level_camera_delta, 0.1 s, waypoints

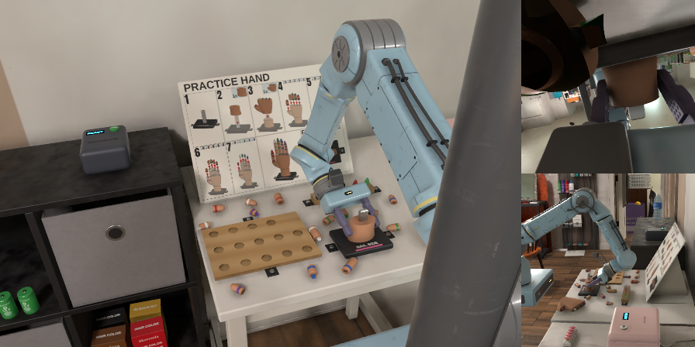R 168 567 713, 35 50 -79, 92 -3 38, 55. Base. Camera 608, -2 51 86, 100 3 0

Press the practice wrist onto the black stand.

R501499500501500501510 B500500500
